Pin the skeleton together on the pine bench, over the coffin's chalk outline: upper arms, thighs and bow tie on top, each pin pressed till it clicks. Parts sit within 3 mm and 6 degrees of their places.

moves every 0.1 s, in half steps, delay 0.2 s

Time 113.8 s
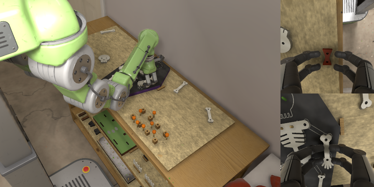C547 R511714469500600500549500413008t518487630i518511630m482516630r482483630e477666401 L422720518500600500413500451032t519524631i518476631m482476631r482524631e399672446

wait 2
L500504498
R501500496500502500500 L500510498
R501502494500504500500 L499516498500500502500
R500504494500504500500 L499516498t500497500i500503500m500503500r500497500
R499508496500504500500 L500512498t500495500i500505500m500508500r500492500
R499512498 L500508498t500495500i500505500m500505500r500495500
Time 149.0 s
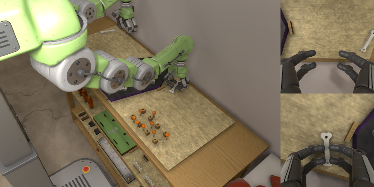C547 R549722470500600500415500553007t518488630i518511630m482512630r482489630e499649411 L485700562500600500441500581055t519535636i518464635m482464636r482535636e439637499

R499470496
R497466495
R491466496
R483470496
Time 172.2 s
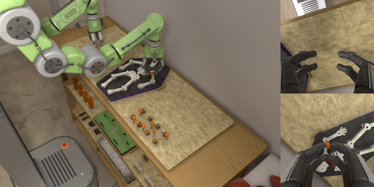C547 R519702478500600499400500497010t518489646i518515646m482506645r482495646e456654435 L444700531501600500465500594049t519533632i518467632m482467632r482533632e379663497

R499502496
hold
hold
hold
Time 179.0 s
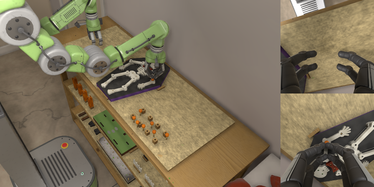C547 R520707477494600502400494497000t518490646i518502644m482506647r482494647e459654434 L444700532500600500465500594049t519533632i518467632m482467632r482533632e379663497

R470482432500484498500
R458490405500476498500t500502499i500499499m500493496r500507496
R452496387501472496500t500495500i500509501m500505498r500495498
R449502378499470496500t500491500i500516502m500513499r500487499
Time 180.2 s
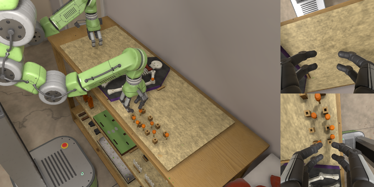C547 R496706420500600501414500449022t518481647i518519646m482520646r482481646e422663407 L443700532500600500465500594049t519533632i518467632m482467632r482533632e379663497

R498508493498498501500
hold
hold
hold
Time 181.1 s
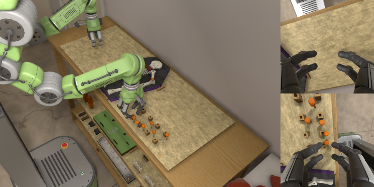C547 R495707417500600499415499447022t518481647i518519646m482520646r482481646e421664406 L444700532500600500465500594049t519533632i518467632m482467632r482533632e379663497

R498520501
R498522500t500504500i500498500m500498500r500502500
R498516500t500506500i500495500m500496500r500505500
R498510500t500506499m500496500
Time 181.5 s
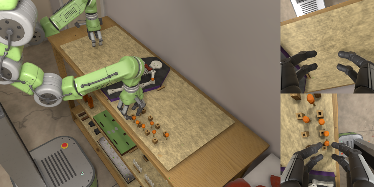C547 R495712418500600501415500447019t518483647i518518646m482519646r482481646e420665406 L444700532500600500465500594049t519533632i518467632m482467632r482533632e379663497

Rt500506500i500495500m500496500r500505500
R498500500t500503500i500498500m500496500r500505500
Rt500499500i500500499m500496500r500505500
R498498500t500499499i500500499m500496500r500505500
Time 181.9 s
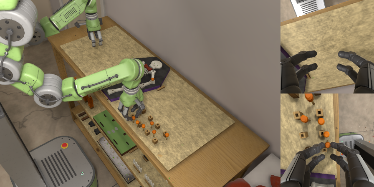C547 R495712418500600501415500447012t518487647i518516647m482514646r482487646e420666406 L444700532500600500465500594049t519533632i518467632m482467632r482533632e379663497

R498488500m500495500r500505500
R498478500m500495500r500505500
R498474500m500495500r500505500
R498472500m500495500
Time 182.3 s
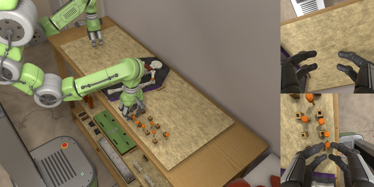C547 R495710418500600501415500447014t518486646i518516646m482509647r482493647e420665406 L444700532500600500465500594049t519533632i518467632m482467632r482533632e379663497

R500462506t500504499i500495499m500495498r500505498
R502454515t500509497i500487496m500488494r500512494
R511460538t500514494i500481492m500482490r500519489
R519470563i500481491m500482490r500519489e535478515
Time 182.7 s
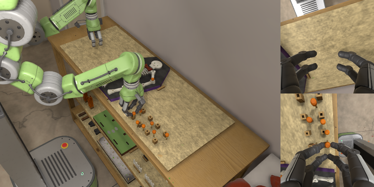C547 R495703419500600501415501447011t518488646i518515646m482506646r482495647e422662406 L444700532500600500465500594049t519533632i518467632m482467632r482533632e379663497

R526482585t500513494i500481491m500482490e547482524
R531490599i500481492r500519490
R531496605
R531494607
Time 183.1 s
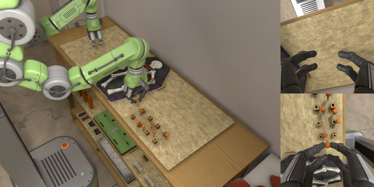C547 R501699435500600500415500447009t518488646i518514646m482506646r482495646e431659411 L444700532500600500465500594049t519533632i518467632m482467632r482533632e379663497

R531494605
R531494605
R531496605
R531496605
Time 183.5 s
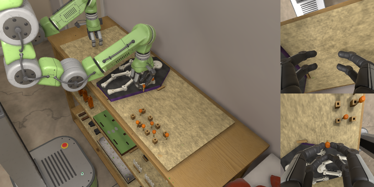C547 R508698457500600500415499447009t518488646i518514646m482506646r482495646e443657421 L444700532500600500465500594049t519533632i518467632m482467632r482533632e379663497

R533496605
R532498603
R528506594
R523512580
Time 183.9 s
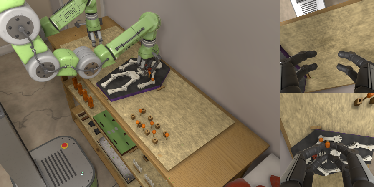C547 R514698479499600499415499447009t518488646i518514646m482506646r482495646e454652435 L444700532500600501465500594049t519533632i518467632m482467632r482533632e379663497

R515516553
R509518529
R504514509
R500506500
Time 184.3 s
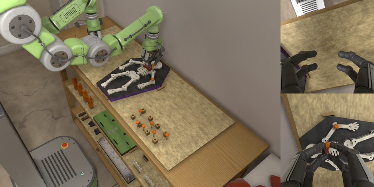C547 R518702492500600500415499447009t518488646i518514646m482506646r482495646e459648443 L444700532500600500465500594049t519533632i518467632m482467632r482533632e379663497

L499498498
hold
hold
hold
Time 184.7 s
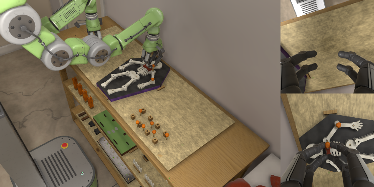C547 R518703492500600500415500447009t518488646i518514646m482506646r482495646e459648443 L444700532500600500465500594049t519533632i518467632m482467632r482533632e379663497

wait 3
R498500500
R500502500
R502506500
R500508500
R498510500
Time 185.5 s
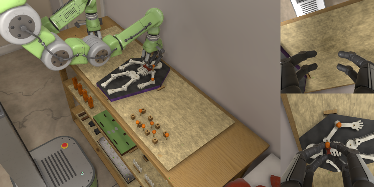C547 R519703493500600501415500447009t518488646i518514646m482506646r482495646e459648443 L444700532500600500465500594049t519533632i518467632m482467632r482533632e379663497

R496508499
R496508499
R496508499
R496510499
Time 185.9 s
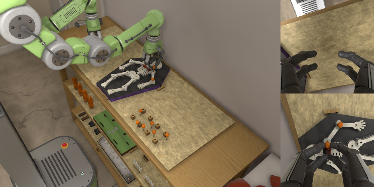C547 R519705493500600500415500447009t518488646i518514646m482506646r482495646e459649443 L444700532500600500465500594049t519533632i518467632m482467632r482533632e379663497

R499510498
R499508498
hold
hold
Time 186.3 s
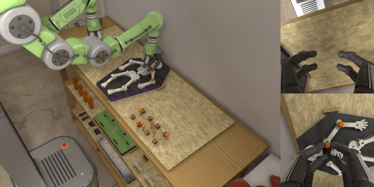C547 R519708493500600500415500447009t518489646i518514646m482506646r482495646e459649443 L443700532500600500465500594049t519533632i518467632m482467632r482533632e379663497

hold
R496504499
R496508499t500510496i500486494m500486493r500514493
Rt500503499i500495498m500495498r500505498
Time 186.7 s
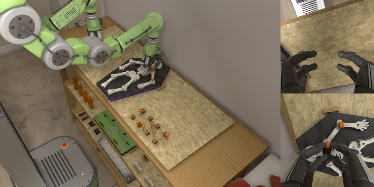C547 R519708493500600500415500447009t518489646i518514646m482506646r482495646e459649443 L444700532500600500465500594049t519533632i518467632m482467632r482533632e379663497

Rt500499500i500501500m500501500r500499500
Rt500499500i500501500m500501500r500499500
Rt500498500i500501500m500501500r500499500
Rt500498500i500502500m500502500r500498500
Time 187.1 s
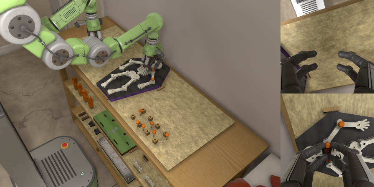C547 R518709493500600500415500447013t518487646i518516646m482508646r482493647e459650443 L444700532500600500465500594049t519533632i518467632m482467632r482533632e379663497

R499498498t500496500i500504500m500506500r500494500
Ri500504500m500508500r500490500
Rt500499500i500502500m500507500
Ri500499500
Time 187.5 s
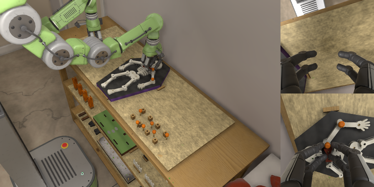C547 R518709493500600500415500447020t518483646i518519646m482513646r482488646e459650443 L444700532500600500465500594049t519533632i518467632m482467632r482533632e379663497

Ri500498500
Rm500501500
R499496498t500499500
R499480498
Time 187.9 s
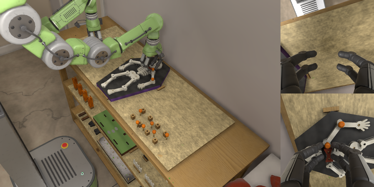C547 R518709493500600500415500447019t518483646i518518646m482517646r482483647e459650443 L444700532500600500465500594049t519533632i518467632m482467632r482533632e379663497

R499466498t500502500i500498500m500498500r500503500
R499470498t500504500i500496500m500496500r500505500
R497486497t500504500m500496500r500505500
Rt500504500i500496500m500496500r500505500
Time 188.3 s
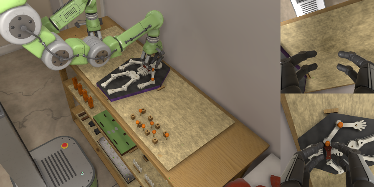C547 R519704492500600501415501447015t518485646i518516646m482515646r482485647e459649443 L444700532500600500465500594049t519533632i518467632m482467632r482533632e379662497

Rt500504500i500496500m500496500r500505500
R498500500t500504500i500496500m500496500r500505500
R499500498t500504500i500496500m500495500r500505500
R499502498t500504500i500496500m500495500r500505500
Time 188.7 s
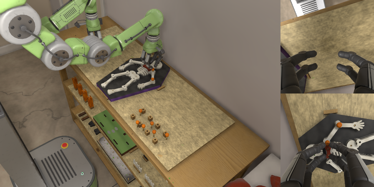C547 R519704492500600500415500447004t518490646i518511646m482510646r482492647e459649443 L444700532500600500465500594049t519533632i518467632m482467632r482533632e379663497

R497506497t500504500i500496500m500495500
R496510499t500504500i500496500
R498512500t500501500i500499500m500498499r500503499
R499516498t500504497i500492496m500491495r500510495
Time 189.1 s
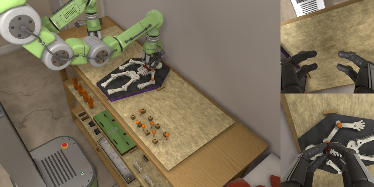C547 R518705492500600501415501447000t518494647i518509647m482507647r482494648e459649443 L443700532500600500465500594049t519533632i518467632m482467632r482533632e379662497

R497522497t500504498i500491496r500511495
R495524497t500504498m500491496
R497520497
R497514497
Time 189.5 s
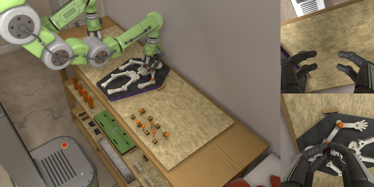C547 R518708492501600500415501447000t518495646i518509647m482506646r482495647e459650443 L443700532500600500465500594049t519533632i518467632m482467632r482533632e379663497

R495514497
hold
hold
R497504497
R497494497
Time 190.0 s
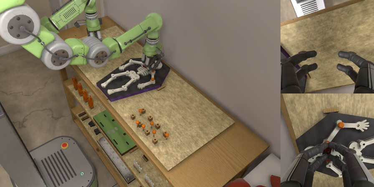C547 R519708492501600500415501447000t518495645i518510647m482507646r482495647e459650443 L443700532500600500465500594049t519533632i518467632m482467632r482533632e379663497

R498486493500502502500
R498480483500504500500r500509496
R497478454500512500500t500499500i500498498m500497498r500504498
R497480423502520500500t500492501i500506500m500506500r500493500
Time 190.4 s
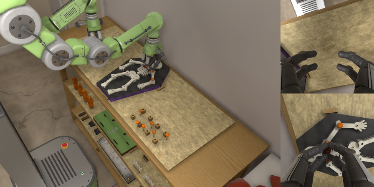C547 R518706490500600500414500449000t518495646i518507646m482507646r482495647e458650442 L444700532500600500465500594049t519533632i518467632m482467632r482533632e379663497

R496488392500530500500t500487501i500512500m500512500r500487500
R498496371500536502500t500488501r500487500
R497502365500538502500m500508500
R498502363498538501500m500504500
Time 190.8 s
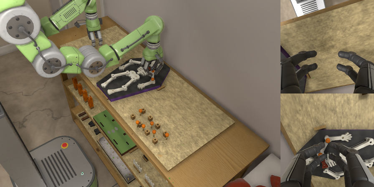C547 R518704471500600501406501466017t518483647i518516646m482516646r482485647e453656430 L443700532500600500465500594049t519533632i518467632m482467632r482533632e379662497

R497502365498536501500
R497502365498536501500
R496502363498538501500
R495502365498538501500
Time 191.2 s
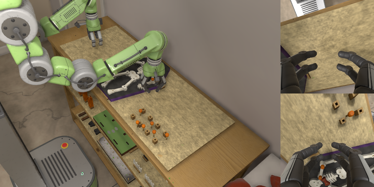C547 R518704443500600501400500491022t518480647i518519646m482520646r482481647e447660417 L444700532500600500465500594049t519533632i518467632m482467632r482533632e379662497

R497504373498536500500
R498506386498532500500
R498510417498522501500
R498512450498514501500
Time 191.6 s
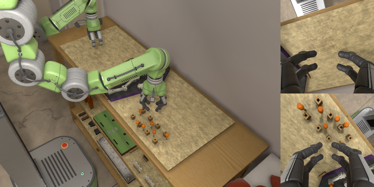C547 R517705418500600501401500517022t518480647i518519646m482520646r482481647e443662408 L444700532500600500465500594049t519533632i518467632m482467632r482533632e379662497

R497510479
R497506495
hold
hold
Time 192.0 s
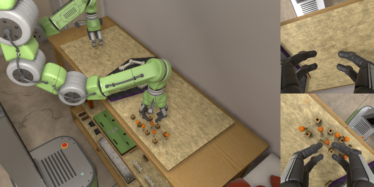C547 R517707411499600500403499523022t518480647i518519646m482520646r482481647e443663407 L444700532500600500465500594049t519533632i518467632m482467632r482533632e379662497

hold
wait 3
R498504500
R498512500500500498500
R498518500
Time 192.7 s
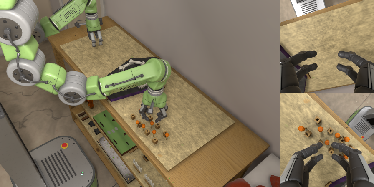C547 R517708411499600500403500523022t518480647i518519646m482520646r482481647e443663407 L444700532500600500465500594049t519533632i518467632m482467632r482533632e379662497

R498520501t500504500i500498500m500498500r500503500
R498516501t500506500i500496500m500496500r500505500
R498508500t500506500r500505500
R498502500t500506500i500496501m500496501r500505500
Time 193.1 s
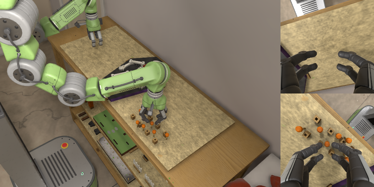C547 R517712411500600500403500523019t518483647i518518646m482519646r482482647e442665407 L444700532500600500465500594049t519533632i518467632m482467632r482533632e379662497

R498500500t500506500i500496500m500496500r500505500
Rt500501500i500501500m500495500r500505500
R498496500i500500499m500494500r500505500
R498488500t500499499m500495500r500505500
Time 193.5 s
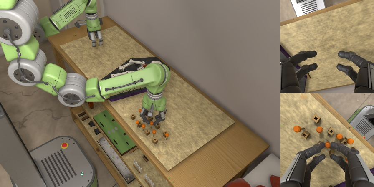C547 R517713411500600500403500523012t518488648i518516647m482514647r482488647e442665407 L444700532500600500465500594049t519533632i518467632m482467632r482533632e379662497

R498478500m500495500r500505500
R498462501m500494500r500504500
R495450505500502500500t500506498i500493498m500494497r500506497
R487448519500506500500t500512496i500486495m500487493r500513493
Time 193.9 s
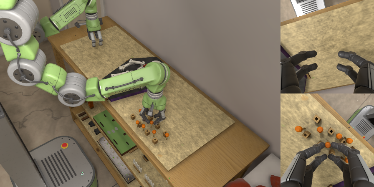C547 R517709411500600500403500523014t518487647i518517647m482508647r482494647e442664407 L444700532500600500465500594049t519533632i518467632m482467632r482533632e379662497

R476458539500510500500t500515493i500480491m500482489r500519489
R463474563500516500500t500513494
R455488581500522502500t500513494i500479491
R448496592501526502500
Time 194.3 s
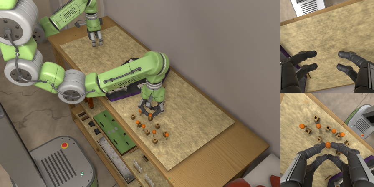C547 R514700416501600500404501528009t518490646i518515646m482506646r482495646e440661409 L444700532500600500465500594049t519533632i518467632m482467632r482533632e379662497

R447498594502526500500
R445500595500526500500
R445500595500526500500
R447500594502526500500
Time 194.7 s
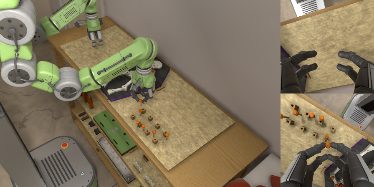C547 R504700435501600500410501545009t518490646i518515646m482506645r482495646e434663413 L444700532500600500465500594049t519533632i518467632m482467632r482533632e379662497

R448500592502524500500
R454502585502522500500
R459506572501520502500
R471510548501514502500
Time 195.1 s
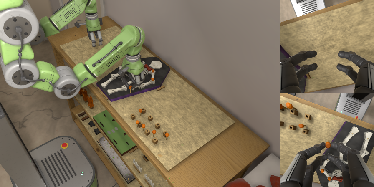C547 R492700457501600499421501562009t518490646i518515646m482506645r482495646e432665417 L444700532500600500465500594049t519533632i518467632m482467632r482533632e379662497

R483512525502506500500
R494508509
R498504501
hold
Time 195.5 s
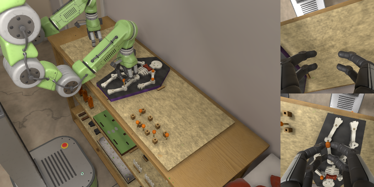C547 R489702464500600500425501567009t518490646i518515646m482506645r482495646e432667420 L444700532500600500465500594049t519533632i518467632m482467632r482533632e379663497

hold
hold
hold
hold
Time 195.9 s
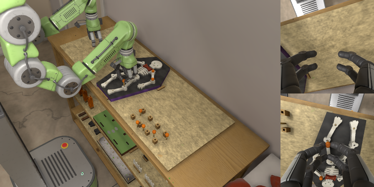C547 R489703464500600500425500566009t518490646i518515646m482506645r482495646e432667420 L444700532500600500465500594049t519533632i518467632m482467632r482533632e379662497

hold
R500498498
R502500499
R502502499
R500506498
R498508500
R498508500
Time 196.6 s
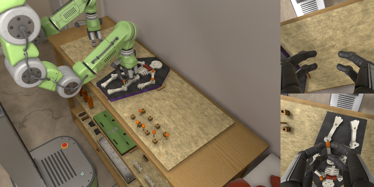C547 R489703464500600500425500566009t518490646i518515646m482506645r482495646e432668420 L444700532500600500465500594049t519533632i518467632m482467632r482533632e379662497

R498508500
R498510500
R498510500
R498510500
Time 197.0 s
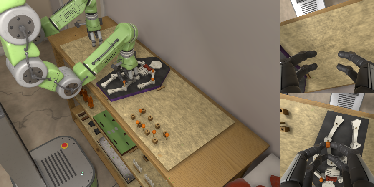C547 R489706464500600500425500566009t518490646i518515646m482506645r482495646e432669419 L444700532500600500465500594049t519533632i518467632m482467632r482533632e379662497

R496508499
hold
hold
hold
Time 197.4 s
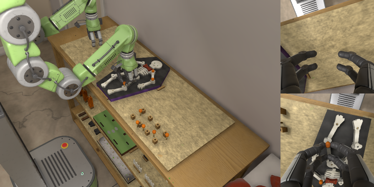C547 R489707464500600500425500566009t518490646i518515646m482506645r482495646e432670419 L444700532500600500465500594049t519533632i518467632m482467632r482533632e379663497

R499506498
R499510498t500510496i500485494m500487494r500514493
R498508500t500503499i500495498m500495498r500505498
R496504501t500499500i500501500m500501500r500499500
Rt500499500i500501500r500499500
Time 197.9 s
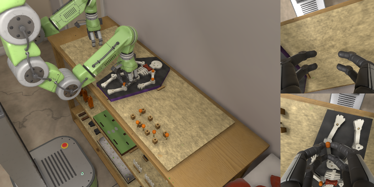C547 R489708464500600500425500566010t518489646i518515646m482506646r482495646e431670419 L443700532500600500465500594049t519533632i518467632m482467632r482533632e379662497

R498498500t500499500i500502500m500501500r500498500
R498480500t500498500i500502500m500502500r500498500
R496466499t500501500i500501500m500498500r500502500
R496470499t500501500m500496500r500504500
